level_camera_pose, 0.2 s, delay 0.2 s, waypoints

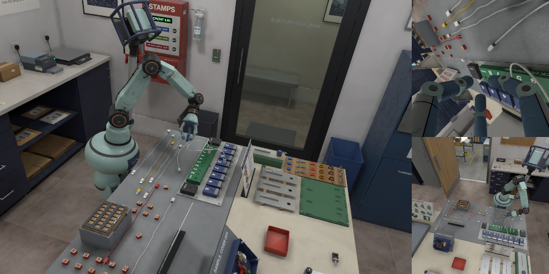R -34 974 1537, -14 67 -73, 88 42 22, 26, tips 0 -21 146, 19 11 146, -18 11 146. Base. Camera 2023, 4 53 85, 100 -8 0
R491744634486567427588542522026t500500500i500500500m500500500 B500500500

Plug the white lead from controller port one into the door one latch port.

R487745632491562422573558537027i501500500 B500500501
